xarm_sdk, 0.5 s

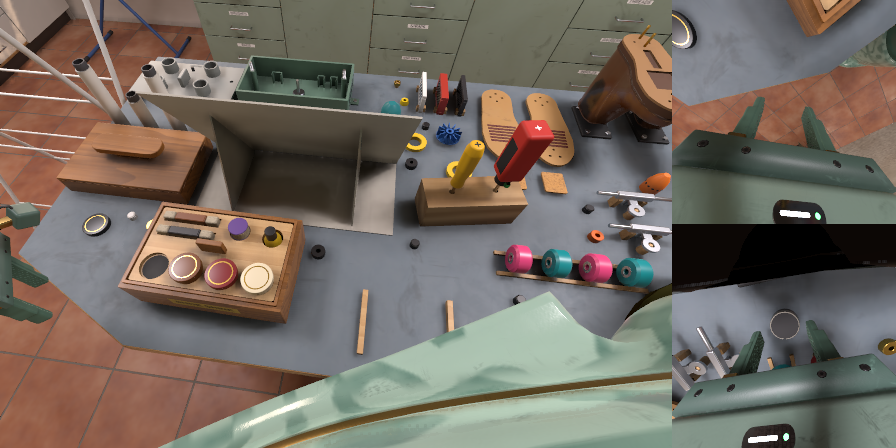R 87 -682 49, -4 -8 -100, -90 44 0, 60. L 420 339 108, -2 0 -100, -98 -18 2, 53. Base. Head -20 59. Camera 125 -23 572, 48 -18 -86, -34 -94 0
right.set_servo_cartesian([86.8, -681.7, 49.2, 180.0, -5.2, -116.3])
right.set_gripper_position(462)
left.set_servo_cartesian([420.4, 339.0, 107.7, 179.0, 0.1, -79.7])
left.set_gripper_position(410)
base.move(0.0, 0.0, 0.0)
head.move(-20.1, 59.0)

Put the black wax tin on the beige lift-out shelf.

right.set_servo_cartesian([85.5, -682.6, 31.6, 180.0, -5.2, -116.2])
left.set_servo_cartesian([420.4, 339.0, 107.8, 179.1, 0.1, -79.7])
head.move(-20.0, 59.0)
